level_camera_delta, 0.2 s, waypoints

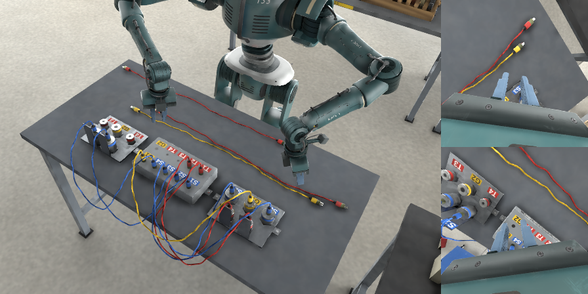R -193 910 949, -11 99 5, 95 9 29, 26. L 278 929 713, 24 97 -4, 5 -5 -100, 26. Base. Camera 1069, 2 74 67, 100 -3 0

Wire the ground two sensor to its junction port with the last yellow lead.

R480516546520484509500 L510511507500514485500 B500500500
